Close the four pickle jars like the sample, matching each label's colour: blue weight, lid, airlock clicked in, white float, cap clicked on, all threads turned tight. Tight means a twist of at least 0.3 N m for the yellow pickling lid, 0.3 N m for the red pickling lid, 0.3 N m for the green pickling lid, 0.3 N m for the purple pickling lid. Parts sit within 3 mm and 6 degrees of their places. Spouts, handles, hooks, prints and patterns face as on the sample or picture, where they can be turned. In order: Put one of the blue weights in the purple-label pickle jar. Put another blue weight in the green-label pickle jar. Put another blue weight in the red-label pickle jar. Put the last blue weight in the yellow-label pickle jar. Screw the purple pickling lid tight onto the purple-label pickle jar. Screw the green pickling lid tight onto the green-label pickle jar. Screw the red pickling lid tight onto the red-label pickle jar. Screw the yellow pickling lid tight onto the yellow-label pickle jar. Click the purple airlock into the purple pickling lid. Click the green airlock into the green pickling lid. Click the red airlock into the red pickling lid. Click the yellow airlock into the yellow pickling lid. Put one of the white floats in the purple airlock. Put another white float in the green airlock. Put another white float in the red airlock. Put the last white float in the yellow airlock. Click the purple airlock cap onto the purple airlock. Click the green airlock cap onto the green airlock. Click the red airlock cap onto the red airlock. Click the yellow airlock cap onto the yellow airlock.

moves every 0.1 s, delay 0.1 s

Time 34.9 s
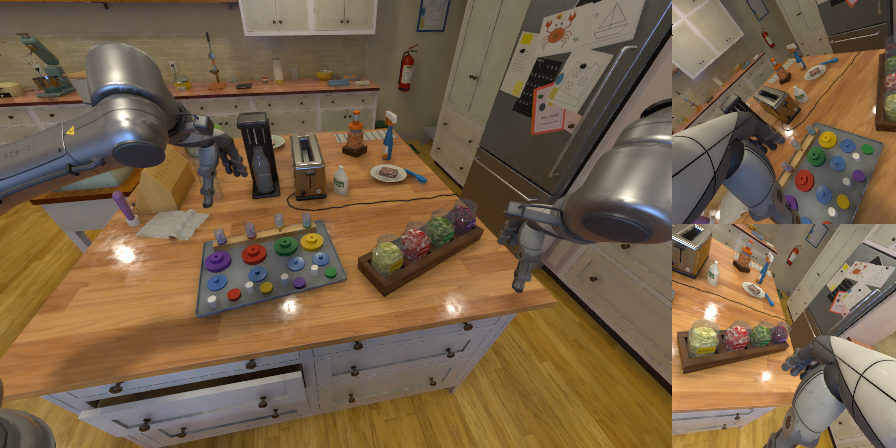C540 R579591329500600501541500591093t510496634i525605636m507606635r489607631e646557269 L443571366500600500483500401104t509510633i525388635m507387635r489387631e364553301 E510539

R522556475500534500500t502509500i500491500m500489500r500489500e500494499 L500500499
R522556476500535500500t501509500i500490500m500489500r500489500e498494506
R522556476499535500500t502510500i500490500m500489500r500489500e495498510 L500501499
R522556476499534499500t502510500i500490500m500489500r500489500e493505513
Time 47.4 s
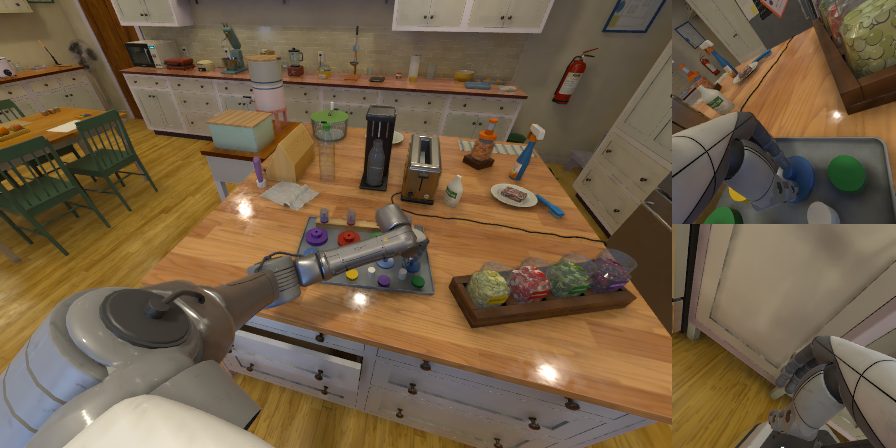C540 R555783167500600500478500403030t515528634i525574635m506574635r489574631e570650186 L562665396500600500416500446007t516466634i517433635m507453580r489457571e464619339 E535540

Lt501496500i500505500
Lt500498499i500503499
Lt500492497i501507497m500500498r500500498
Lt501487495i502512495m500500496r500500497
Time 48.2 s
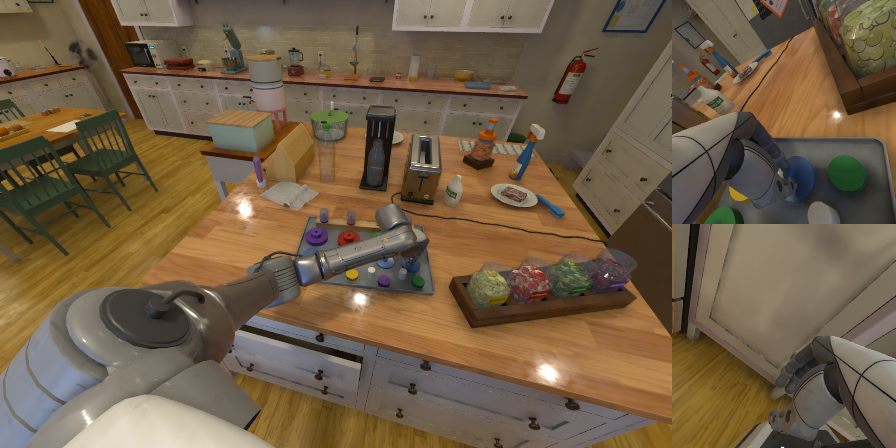C540 R555783167500600500478500402030t515528634i525574635m506574635r489574631e570650186 L561664396500600500416500446002t516463634i517437635m507453576r489457567e464619339 E535540

L506460499500502500500t501487496m500500497r500499497
L512453499500503500500t501487496m500500497r500499497
L522450499500504500500t501487496m500500497r500499497
L529452498500504500500t500487496m500500497r500499497
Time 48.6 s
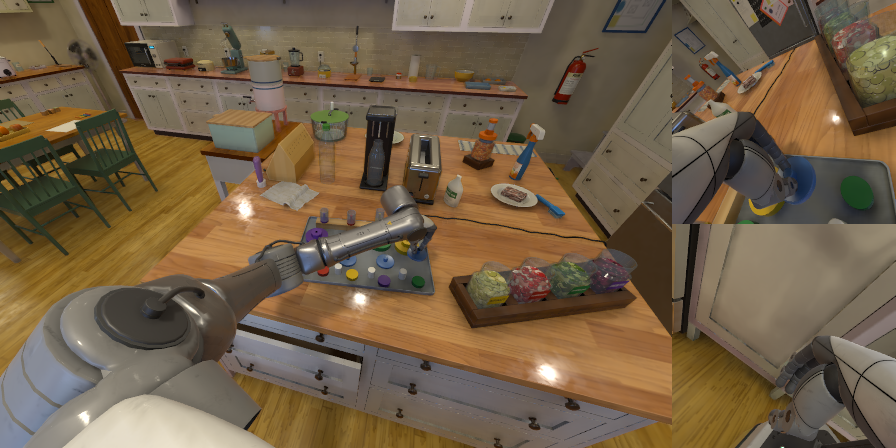C540 R555783167500600500478500402030t515528634i525574635m506574635r489574631e570650186 L565648396500600500414500449002t516463634i517437635m507452572r489456564e466614343 E535540

L533454498500505500500t500487496m500500497
L534455498500505500500t500487496m500500497r500499498
L533454499500505500500t500487496m500499498r500498499
L533454498500504500500t500487496
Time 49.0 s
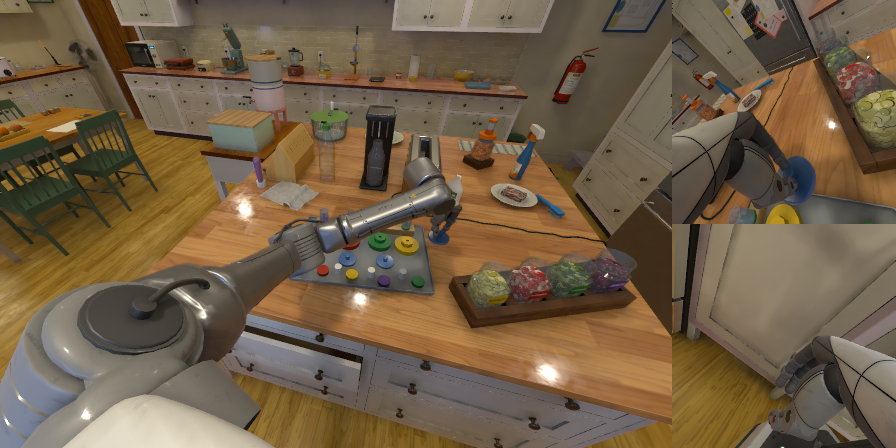C540 R555783167500600500478500402030t515528634i525574635m506574635r489574631e570650186 L578630396500600499411500455002t516463634i517437635m507452569r489455561e477603348 E535540

L533455498500504500500t500487496m500499499
L534455498501504500500t500487496
L533455499501505499500t500487496
L527462498500504499500t500487496
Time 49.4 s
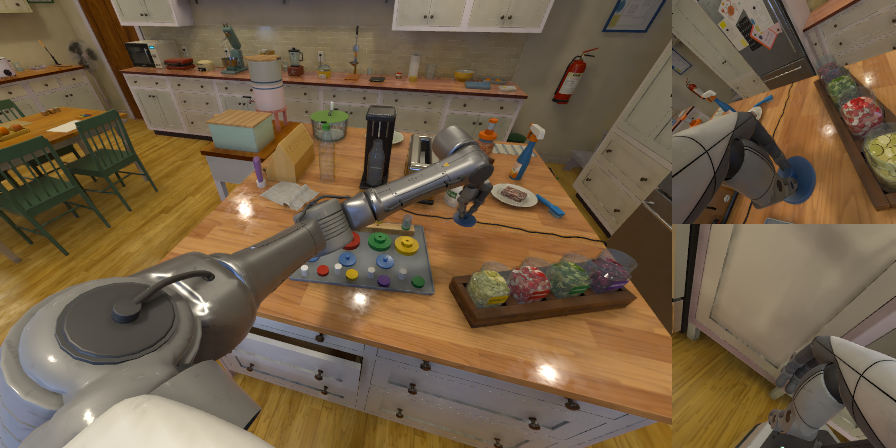C540 R555783167500600500478500402030t515528634i525574635m506574635r489574631e570650186 L592612396499600500408499460003t516463634i517437635m507451568r489453560e492589350 E535540

L514479499t500487496
Lt500487496
Lt500487496
L497499500t500487496
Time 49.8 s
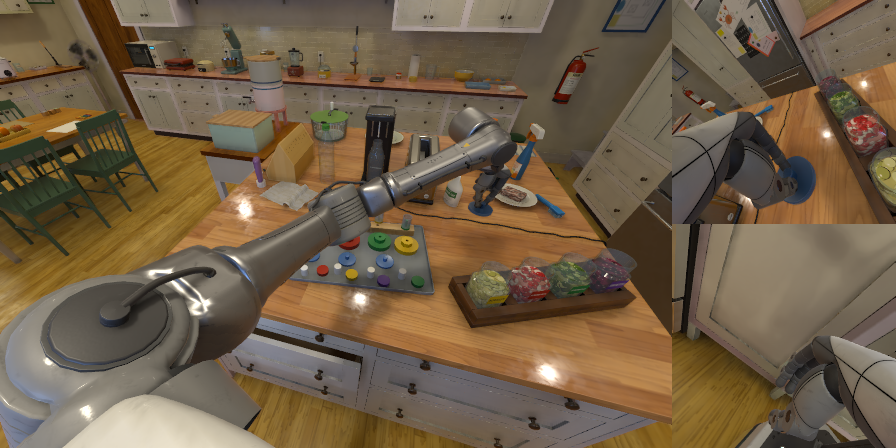C540 R555783167500600500478500403030t515528634i525574635m506574635r489574631e569650186 L598604396500600499407500463003t516463634i517437635m507451568r489453560e500580350 E535540

Lt500487496
Lt500487496
Lt500487496 B504496498
Lt500487496 B510487495
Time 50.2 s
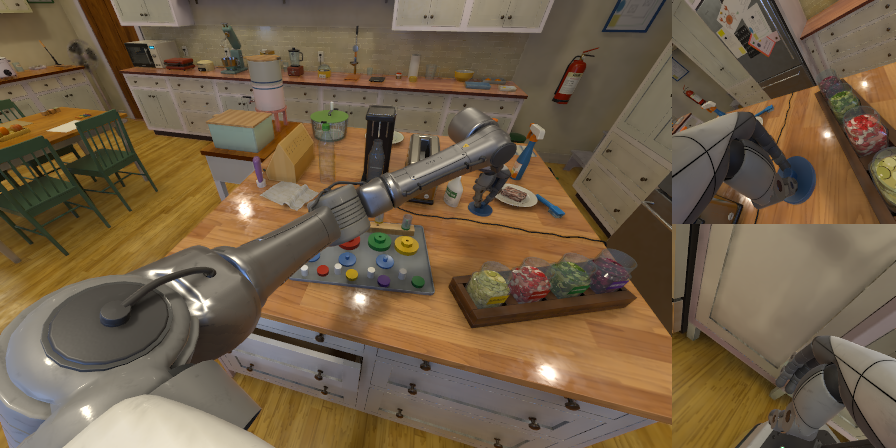C540 R555783167500600500478500402030t515528634i525574635m506574635r489574631e570650186 L598605396500600499407500463003t516463634i517437635m507451568r489453560e500581350 E535540

Lt500487496 B518476490
Lt500487496 B526466486
Lt500487496 B532458483
Lt500487496 B537452480
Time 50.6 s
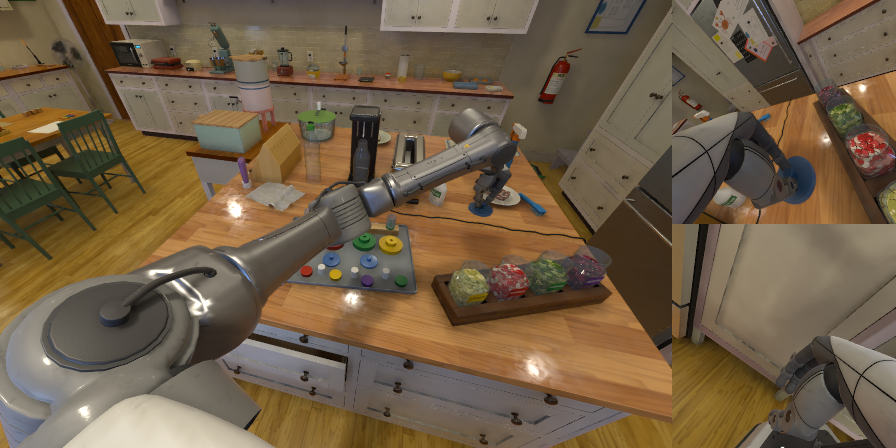C540 R556783168500600500478500403030t515528634i525574635m506574635r489574631e569650187 L599604396501600499407500463003t516463634i517437635m507451568r489453560e499581350 E535540

Lt500487496 B539448478
Lt500487496 B541446477
Lt499487496 B540447478
Lt499487496 B539449479
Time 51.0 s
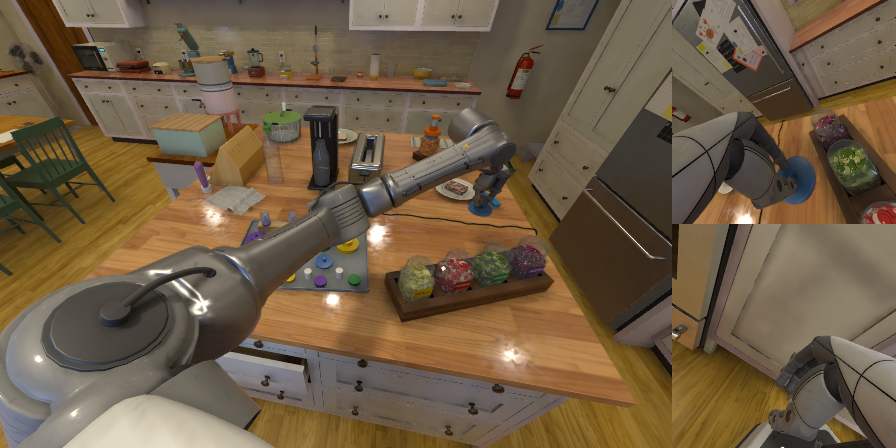C540 R555783167500600500478500402030t515528634i525574635m506574635r489574631e566650186 L598605396500600499407500463003t516463634i517437635m507451568r489453560e495581349 E535540

Lt499487496 B535454481
Lt499487496 B530461484
Lt499487496 B523470487
Lt499487496 B516479491
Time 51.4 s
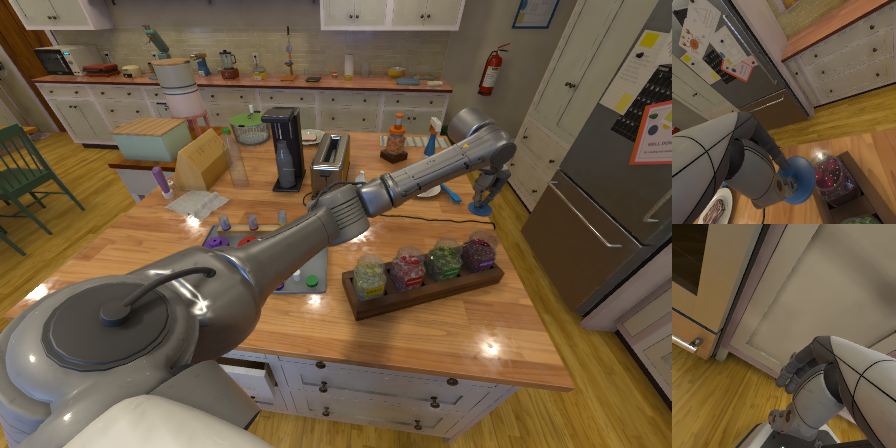C540 R553783167499600500478500402030t515528634i525574635m506574635r489574631e566650186 L597605395499600500407499463003t516463634i517437635m507451568r489453560e495581350 E535540

Lt499487496 B508490496
Lt499487496
Lt499487496
Lt499487496
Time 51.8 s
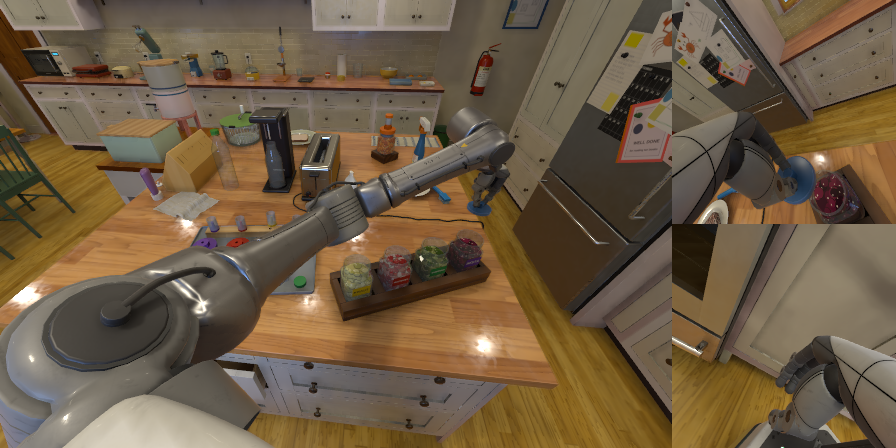C540 R554783167500600501478500402030t515528634i525574635m506574635r489574631e569650186 L597604396500600500407500463003t516463634i517437635m507451568r489453560e498581350 E535540

Lt499487496
Lt499487496
Lt499487496
Lt499487496
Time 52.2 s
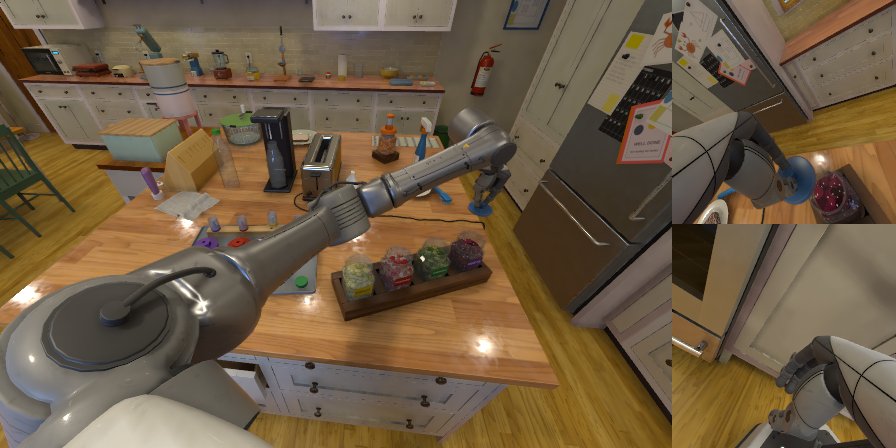C540 R555783167500600500478500403030t515528634i525574635m506574635r489574631e569650186 L598605396500600499407500463003t516463634i517437635m507451568r489453560e500581350 E535540

Lt499487496
Lt499487496
Lt499487496
L500507497500501500500t499487496
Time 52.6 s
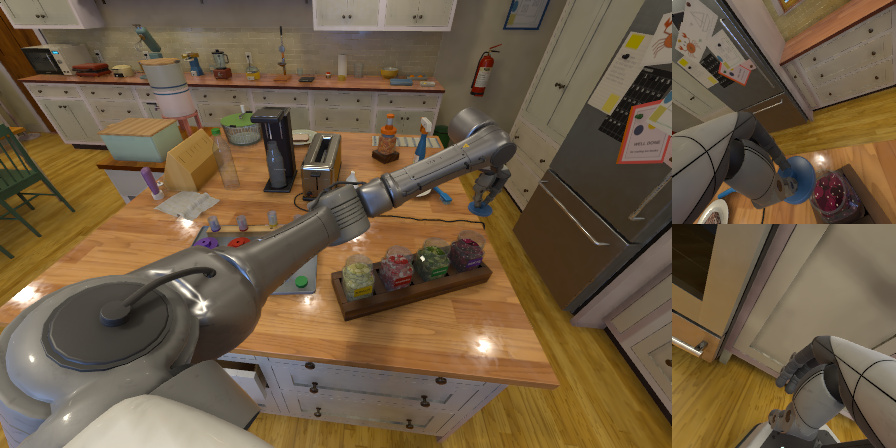C540 R555783167500600500478500403030t515528634i525574635m506574635r489574631e570650186 L598604396500600500407500463003t516463634i517437635m507451568r489453560e500581350 E535540

L502527493500504500500t499487496
L503545491500507500500t499487496
L502551493500506500500t499487496
L501545496501504499500t499487496
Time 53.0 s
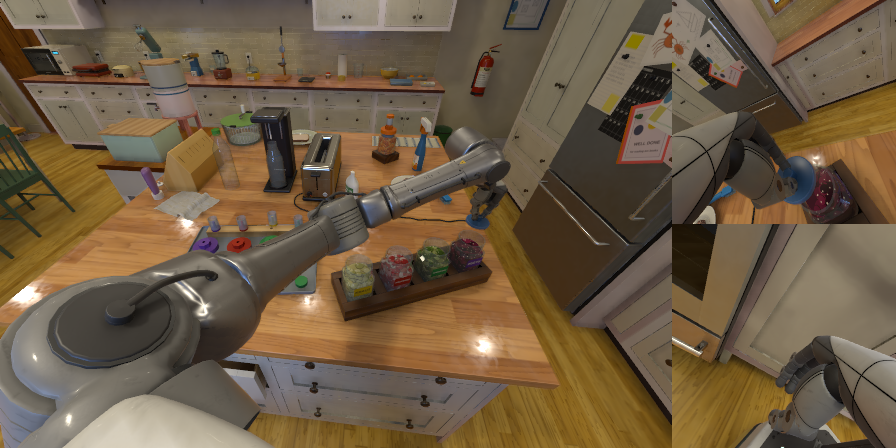C540 R555783167500600500478500403030t515528634i525574635m506574635r489574631e569650186 L599617394500600500405500469003t516463634i517437635m507451568r489453560e500586348 E535540

L500535497t499487496
L499525498t499487496
L499518499500500500500t498487496
L498516499t498487496
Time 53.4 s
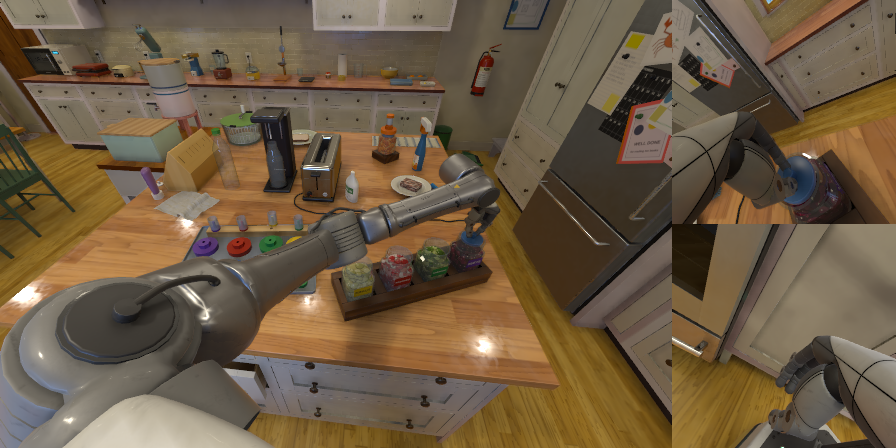C540 R555783167500600500478500402030t515528634i525574635m506574635r489574631e570650186 L600631393500600500404500471003t516463634i517437635m507451568r489453560e499593345 E535540

L498515499t498487496
L499512499t498487496
L499506500t498487496
L499501499t498487496
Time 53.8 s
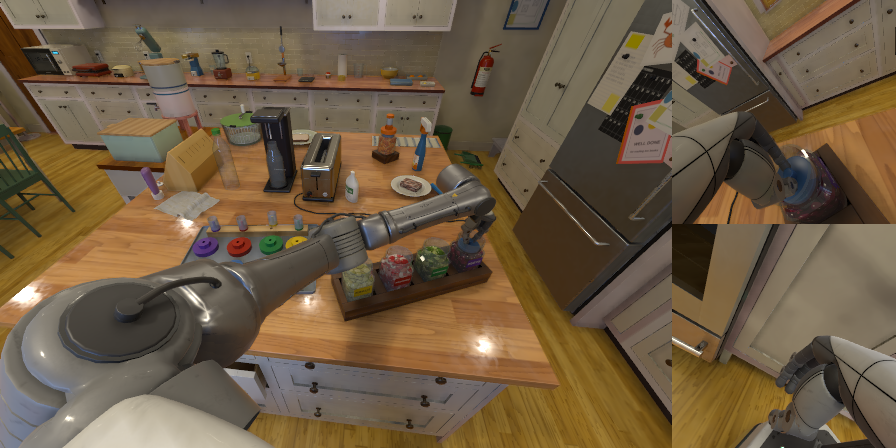C540 R555783167500600500478500403030t515528634i525574635m506574635r489574631e569650186 L600637393500600500404500471003t516463634i517437635m507451568r489453560e500595344 E535540

Lt498487496
Lt498487496
Lt499492498i501508498
Lt500499500i500501500
Lt500501500i500499500
hold
Lt500501500i500499500
Li500499500
Lt500501500
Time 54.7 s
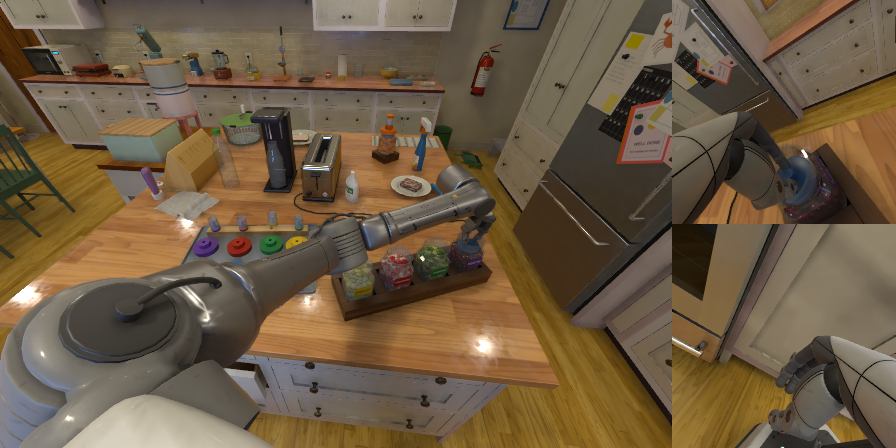C540 R555783167500600500478500402030t515528634i525574635m506574635r489574631e570650186 L600637393500600500404500471006t516465634i517435635m507451568r489453560e500595343 E535540

hold
L498498499
L498495500i500499500m500501505r500502504
L499491500t500501500r500503506
L499485499r500502506
L499479499i499499500m500499504r500501505
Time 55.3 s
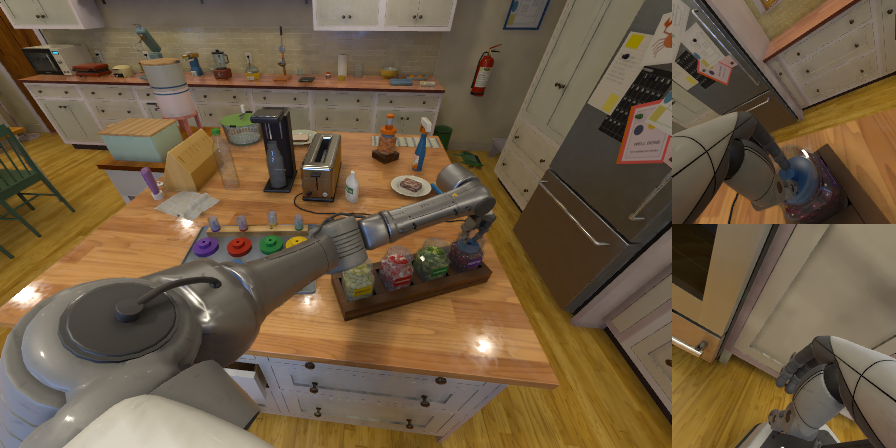C540 R555783167500600500478500402030t515528634i525574635m506574635r489574631e570650186 L600636393500600500404500471007t516466634i517433635m507452571r489455564e500595344 E535540

L498472499m500499504r500501504
L498471500m499499504r500501504
L498482500
L499493499m500500502
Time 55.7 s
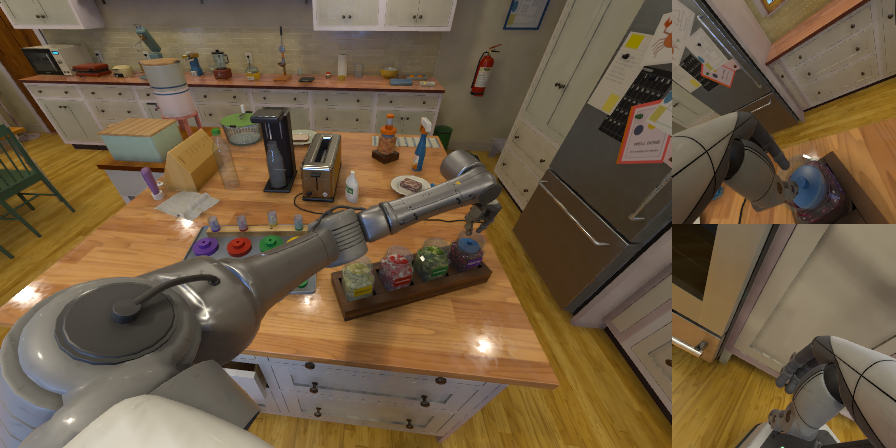C540 R555783167500600500478500402030t515528634i525574635m506574635r489574631e569650186 L600626393500600500404500471008t516466634i516432635m507451576r489457570e499591346 E535540

Lm500500502
hold
L488498499500499500500t500503500i500497500m500501501
L463495500500497500500t500504500i500496500m500501501
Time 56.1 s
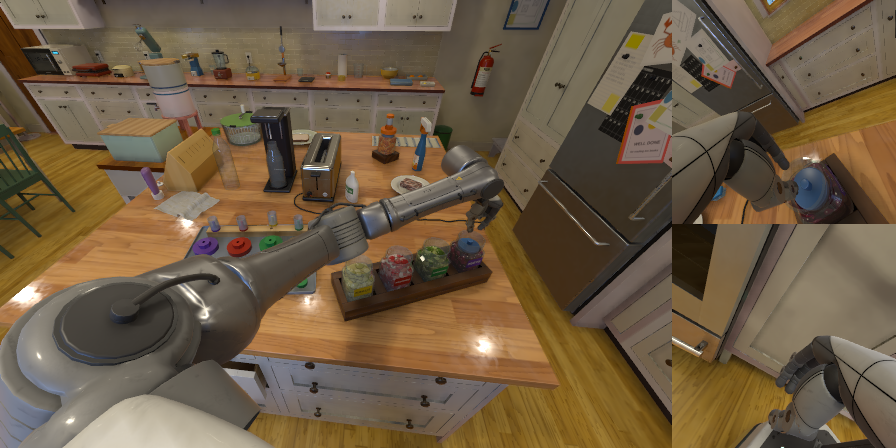C540 R555783167500600500478500403030t515528634i525574635m506574635r489574631e569650186 L600625393500600500404500471009t516466634i516432635m507451578r489457571e500590346 E535540

L439494502500494500500i500497500m500501501
L427494502499493500500m500501501e435523512
L425495502499493500500m500501501
L427497502499493500500
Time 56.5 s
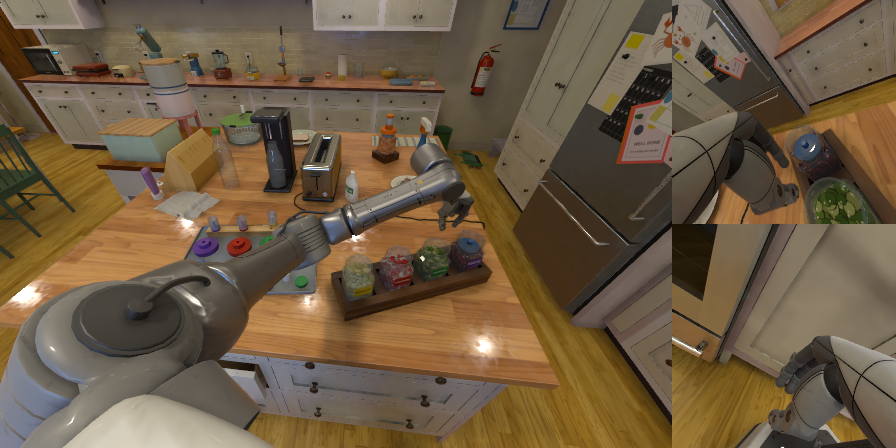C540 R555783167500600501478500402030t515528634i525574635m506574635r489574631e570650186 L577622393500600501407501463013t515470634i517429635m507453580r489457571e480599350 E535540

L429499501499493500500
L429500501499494501500
L428500501499494501500
L427499501499493501500
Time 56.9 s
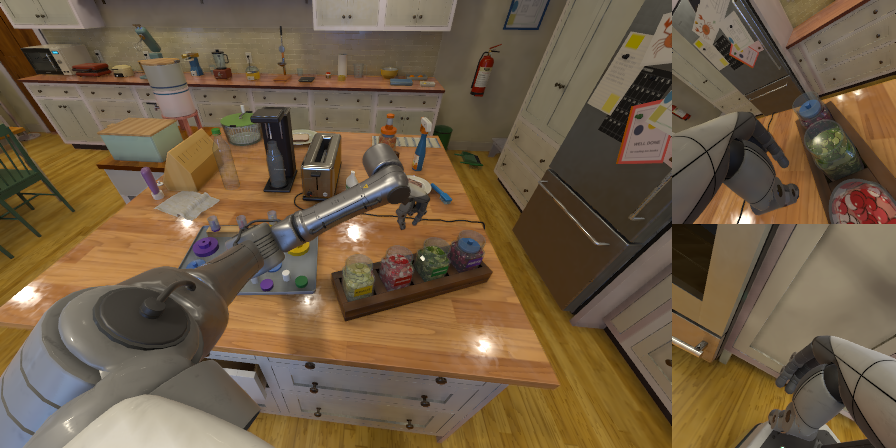C540 R555783167500600500478500402030t515528634i525574635m506574635r489574631e570650186 L548622394501600501411501455013t515470634i517429635m507453580r489457571e454606350 E535540

L428499501499493501500
L428500501499493501500
L428501501499493501500
L429504501499493501500
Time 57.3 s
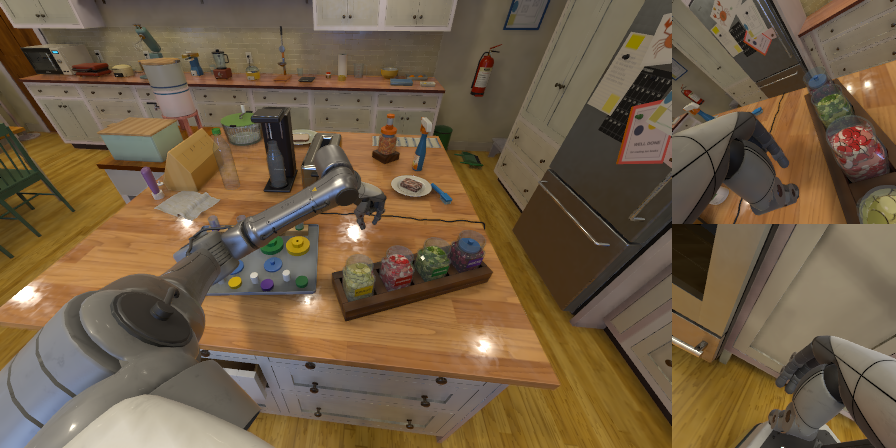C540 R555783167500600500478500403030t515528634i525574635m506574635r489574631e570650186 L519622394501600500416501446013t515470634i517429635m507453580r489457571e429607344 E535540

L429508501500493501500
L431515501500493501500
L432519501500493501500e454501464
L433522500499493500500e459502462
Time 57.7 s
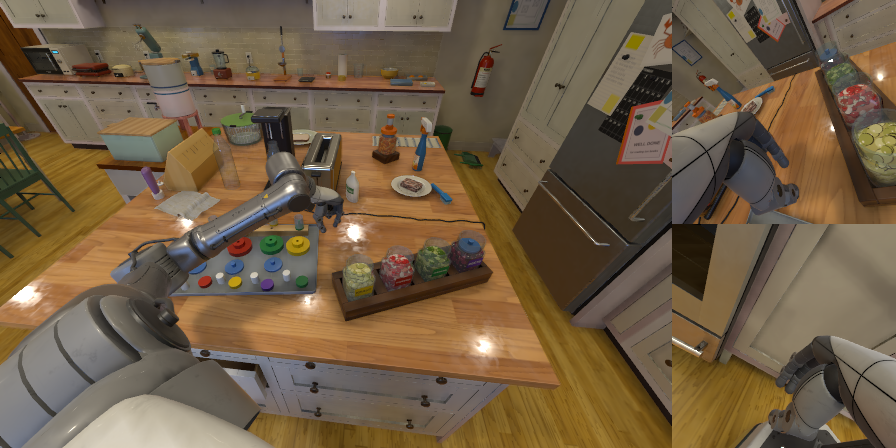C540 R555783168500600500478500402030t515528634i525574635m506574635r489574631e571650186 L491627395500600500421501438013t515470634i517429635m507453580r489457571e406606333 E535540

L433523500499493500500
L434524500500493501500
L438522500500493501500
L444520500500494501500
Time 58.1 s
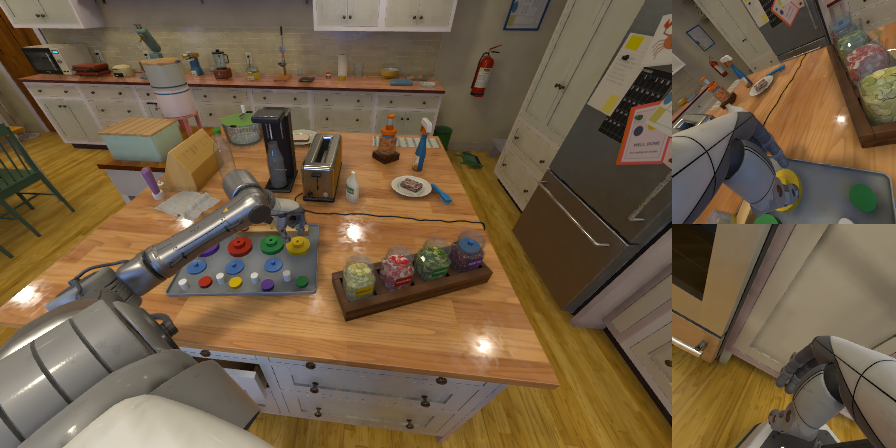C540 R556783168500600500478500403030t515528634i525574635m506574635r489574631e570650187 L464637395501600500428501431013t515470634i517429635m507453580r489457571e390606317 E535540

L454516500500496501500
L466511500
L478507500501499501500
L490502499
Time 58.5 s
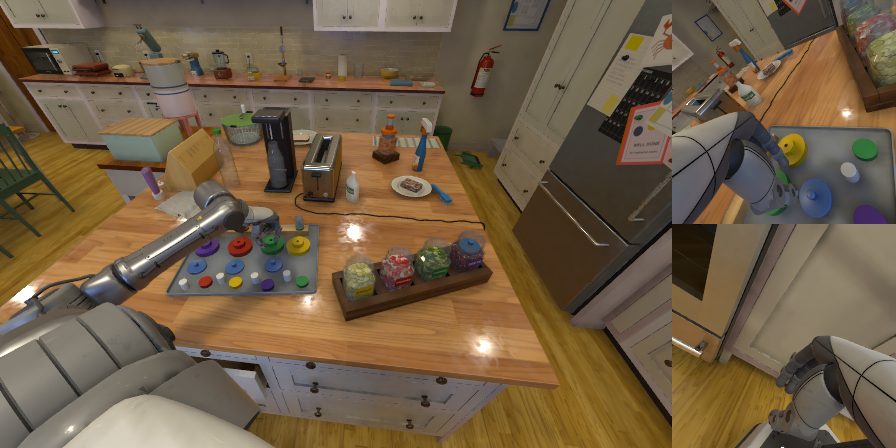C540 R556783168500600500478500403030t515528634i525574635m506574635r489574631e571650187 L446643396501600500431500427013t515470634i517429635m507453580r489457571e382605306 E535540

L497500498
hold
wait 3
L502499498
hold
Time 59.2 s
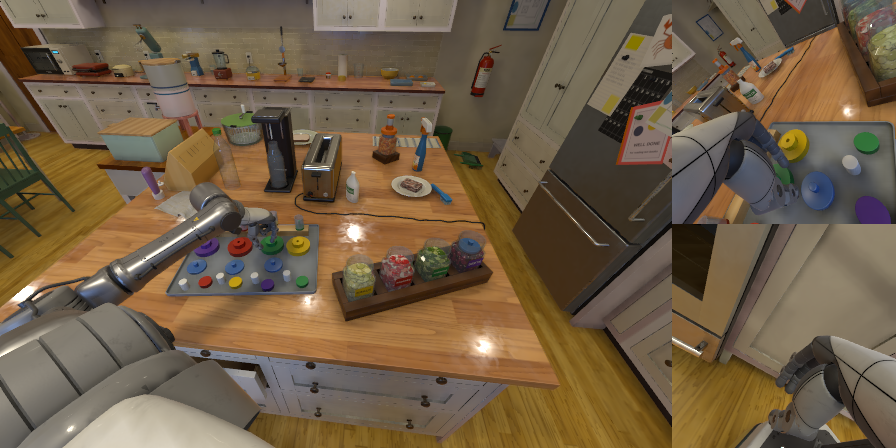C540 R556783168500600500478500403030t515528634i525574635m506574635r489574631e570650187 L445644396500600500432500427013t515470634i517429635m507453580r489457571e381605305 E535540

hold
hold
L502519498
L503537498
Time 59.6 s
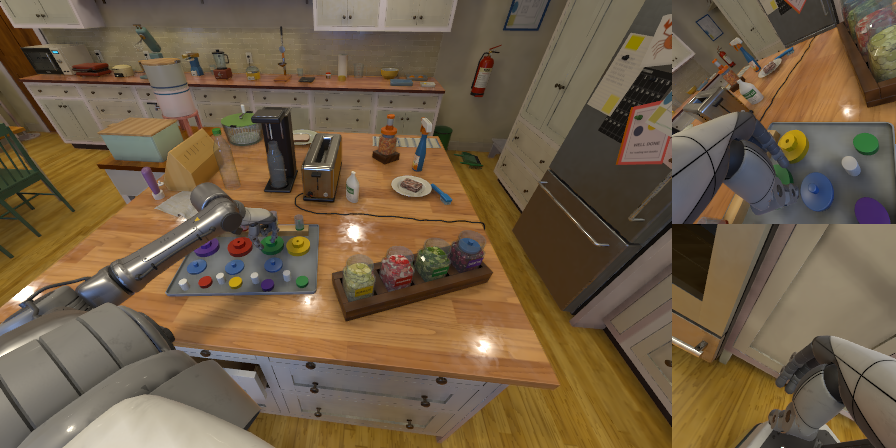C540 R556783168500600500478500403030t515528634i525574635m506574635r489574631e570650187 L445644396500600500432500427013t515470634i517429635m507453580r489457571e381605305 E535540

L503544499e513523493
L501537499500500500500e512520494
L501527498
L501517498
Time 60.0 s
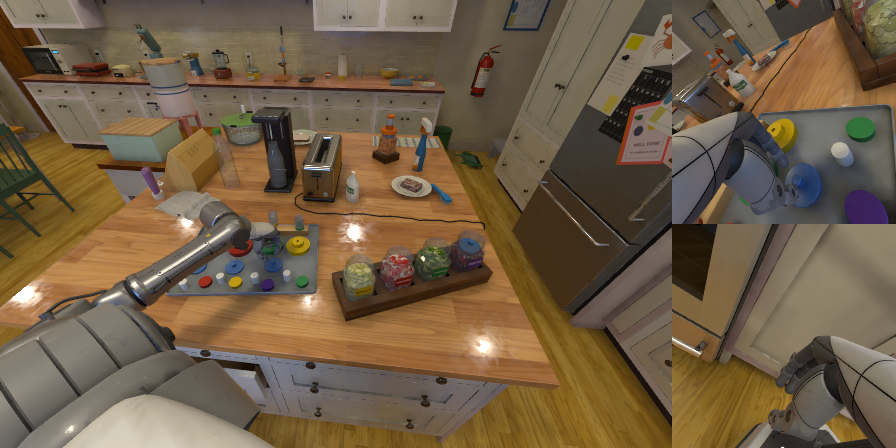C540 R556783168500600500478500402030t515528634i525574635m506574635r489574631e571650186 L446659396500600499431500427013t515470634i517429635m507453580r489457571e385612302 E535540

L500508498
hold
L500499499
hold
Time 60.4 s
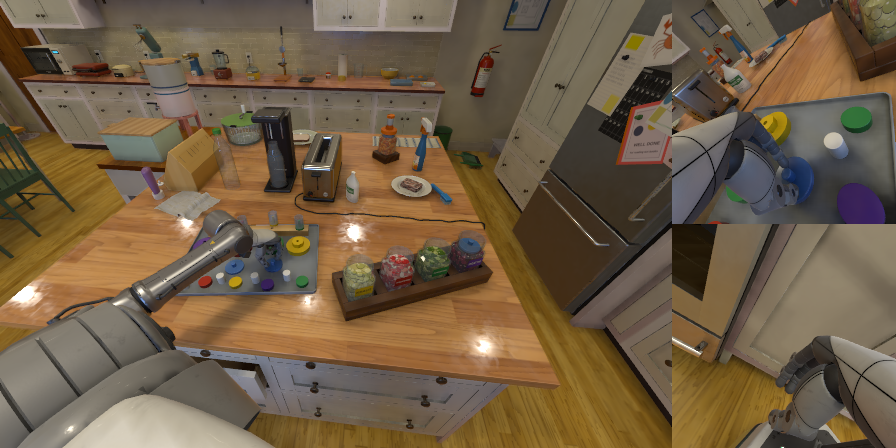C540 R556783168500600500478500403030t515528634i525574635m506574635r489574631e571650186 L446664396500600500431500427013t515470634i517429635m507453580r489457571e387615301 E535540

Lt500499500i499501500
Lt501495500i500504500
Li500505500
Li501505500
Lt501496500i501505500
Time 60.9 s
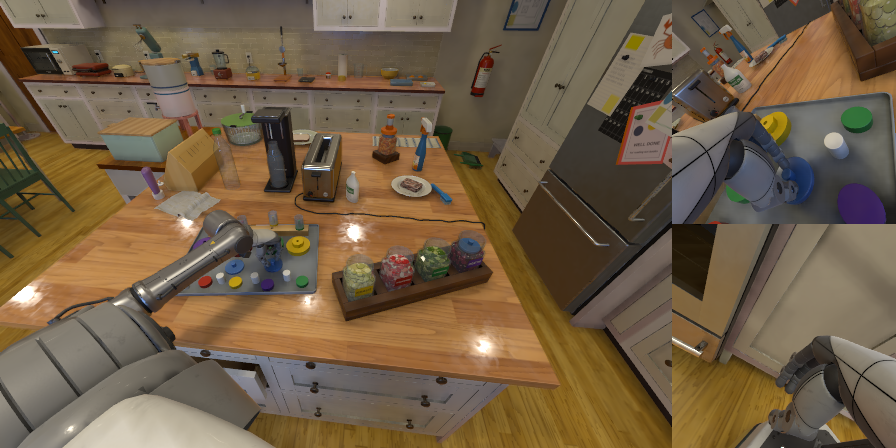C540 R556783168500600500478500402030t515528634i525574635m506574635r489574631e571650186 L446664396500600500432500427007t516466634i517433635m507453580r489457571e387615301 E535540

Li501505500
Lt501496500i500503500
Lt500496499i500505498
Lt501491497i501510496m500500497r500499497
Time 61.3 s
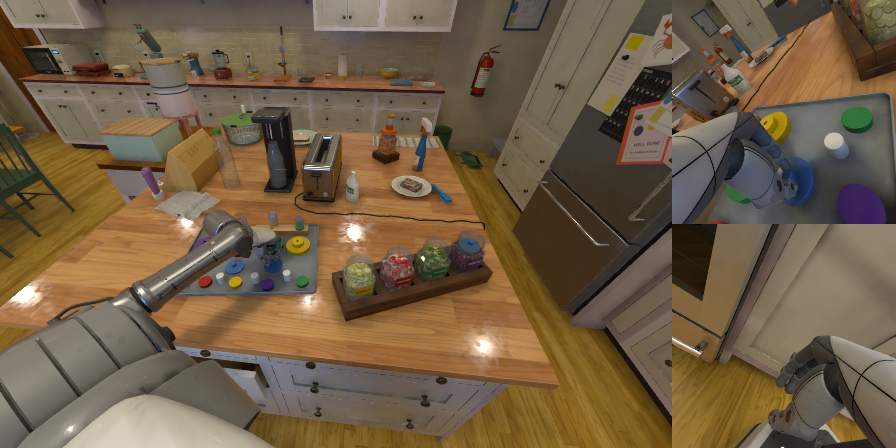C540 R556783168500600500478500402030t515528634i525574635m506574635r489574631e571650187 L446664396500600500432500427004t516464635i517436636m507453580r489457571e387615301 E535540

Lt501487495i502514494r500500497
L500497499t501487495i502513495m500500496r500500497
L500488499t501486496i502513496m500500497r500500497
L502476498t501486496m500500497r500500497
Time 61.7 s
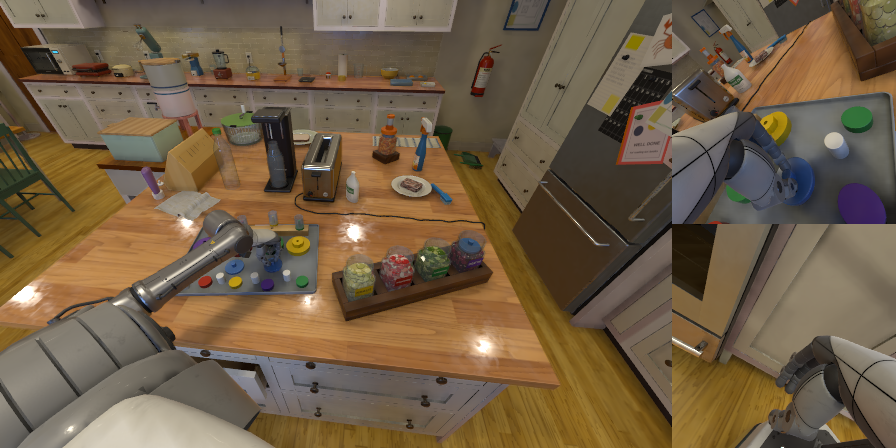C540 R556783168500600500478500402030t515528634i525574635m506574635r489574631e571650186 L446664396500600500432500427002t516464634i517437635m507453577r489457568e387615301 E535540

L508463497500502500500t501486496m500500497r500500497
L516455497500504500500t501486496m500500497r500499497
L530452496500506500500t501487496m500500497r500499497
L544455495500508500500t501487496m500500497r500499497
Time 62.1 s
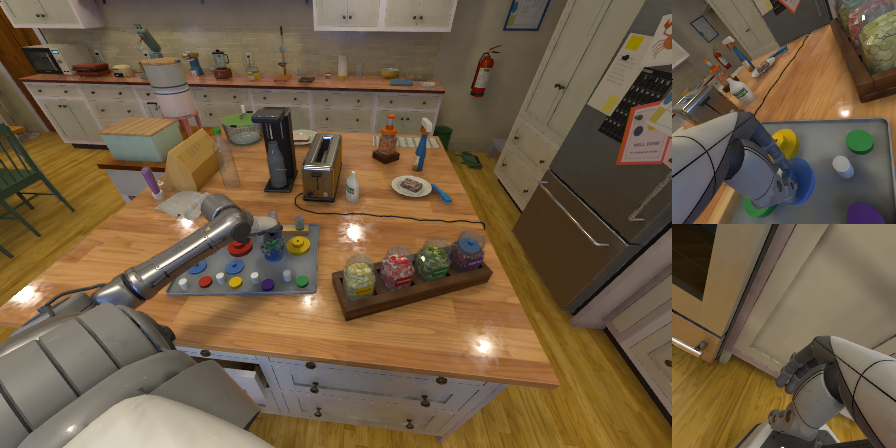C540 R556783168500600500478500403030t515528634i525574635m506574635r489574631e571650187 L450649395500600500429500429002t516463634i517437635m507453573r489456564e384609305 E535540

L552457494500509500500t501487496m500500497
L554458493499508500500t501487496m500500497r500499498
L554458493499508500500t501487496m500499497
L555460493500508499500t501487496r500498499e528492537
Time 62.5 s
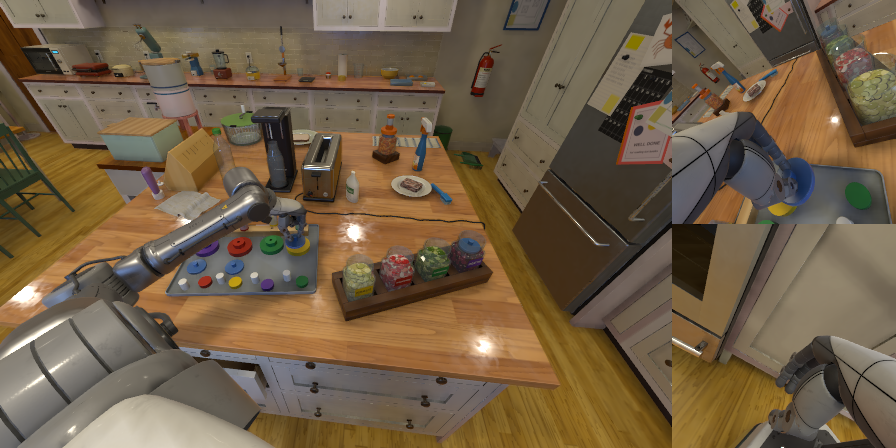C540 R556783168500600500478500403030t515528634i525574635m506574635r489574631e571650186 L471632393499600500422499438002t516463634i517437635m507453569r489455561e389604318 E535540

L556464493500509499500t501487496e534495537
L560469492500509499500t500487496
L563476492500509499500t500487496
L565482492500508499500t500487496
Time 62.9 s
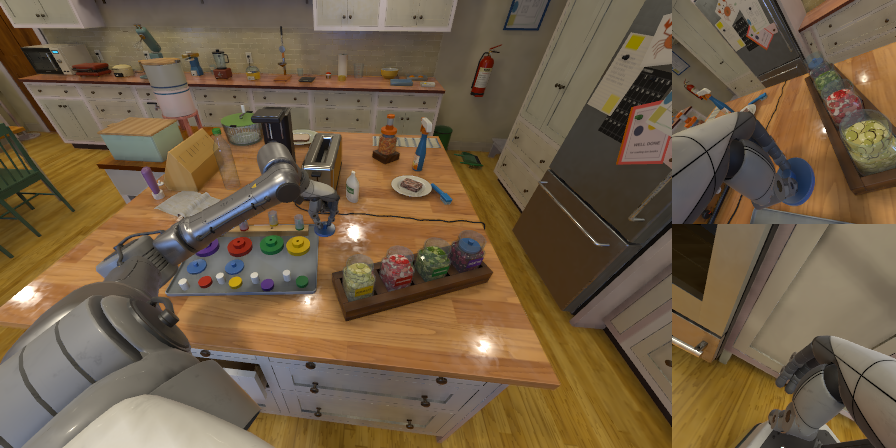C540 R555783168500600500478500402030t515528634i525574635m506574635r489574631e571650186 L494619391500600500415500448003t516463634i517437635m507452568r489453560e402601333 E535540

L565485492500508500500t500487496
L566486491500508499500t500487496
L566486491500508499500t500487496
L565486491501508499500t500487496
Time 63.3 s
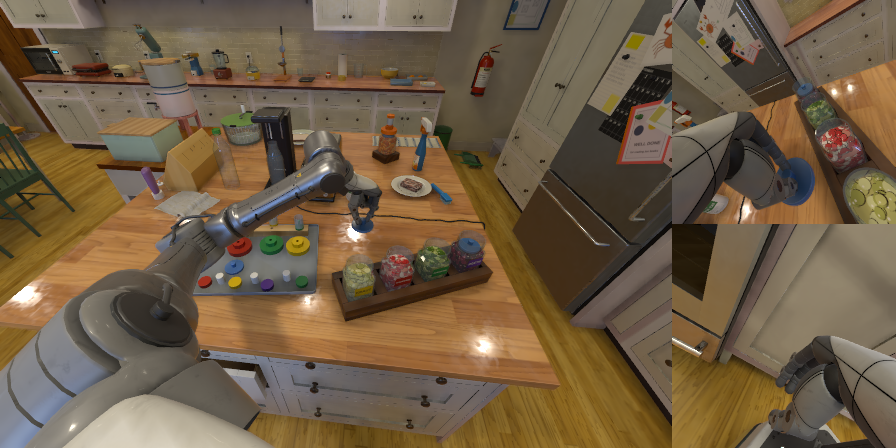C540 R555783167500600500478500402030t515528634i525574635m506574635r489574631e570650186 L521613388500600499409499458003t516463634i517437635m507452568r489453560e423600346 E535540

L566486492501509499500t500487496e561496516
L566486492500509499500t500487496
L565486492500508499500t500487496
L562487492501508499500t500487496
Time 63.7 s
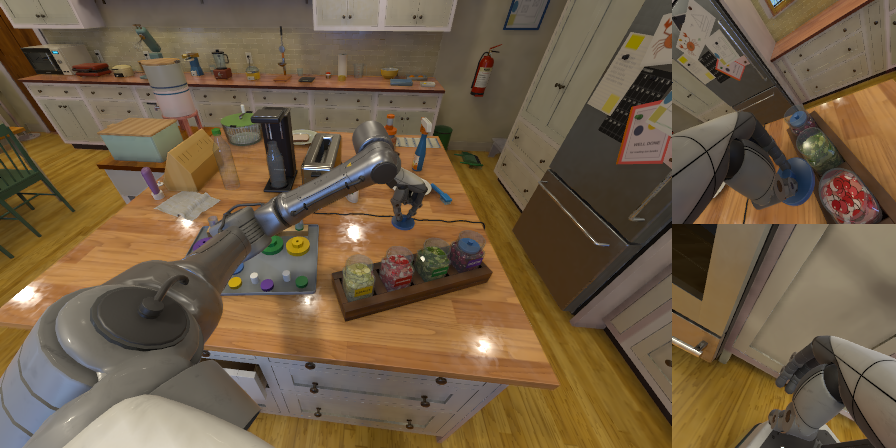C540 R555783167500600500478500403030t515528634i525574635m506574635r489574631e570650186 L548608386499600499405499470003t516463634i517437635m507452568r489453560e447598353 E535540

L556491493501507499500t500487496
L547496494501506499500t500487496
L530505496t500487496
L515512497t500487496
